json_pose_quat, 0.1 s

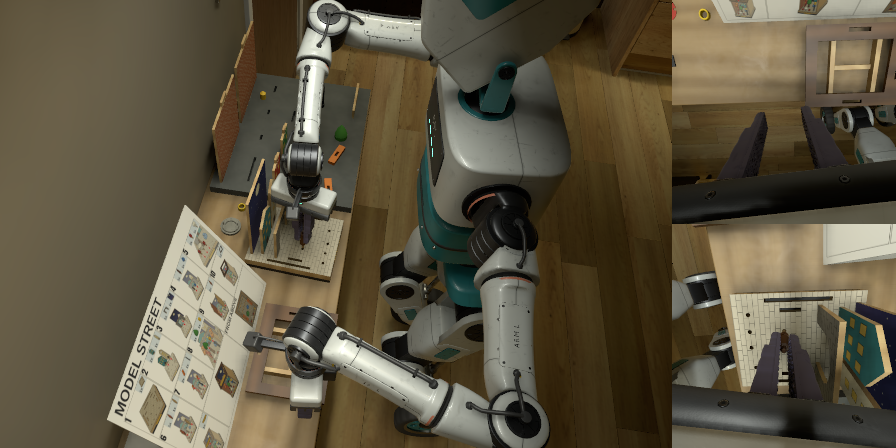R 386 39 66, 0 0 -100, 94 -35 0, 11. L 360 440 158, 0 0 -100, 0 -100 0, 45. Base. Camera 360 806 1207, -3 -57 -82, -100 -3 6
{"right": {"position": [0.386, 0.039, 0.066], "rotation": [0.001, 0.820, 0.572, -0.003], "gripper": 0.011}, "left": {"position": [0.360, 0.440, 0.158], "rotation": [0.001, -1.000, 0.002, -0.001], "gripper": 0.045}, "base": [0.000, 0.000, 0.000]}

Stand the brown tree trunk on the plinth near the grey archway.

{"right": {"position": [0.386, 0.038, 0.063], "rotation": [0.001, 0.820, 0.572, -0.001], "gripper": 0.000}}
